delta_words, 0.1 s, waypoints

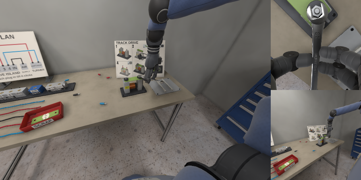R 93 326 485, 2 100 4, 50 -5 87, 7, tips 0 -16 157, 15 14 159, -15 14 159. Base. Head -14 40. Camera 433, 0 64 76, 100 0 0

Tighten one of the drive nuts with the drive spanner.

R left 22 near 26 cw 26 close 7t500517489i500485492m500485492 B500500500 E503500
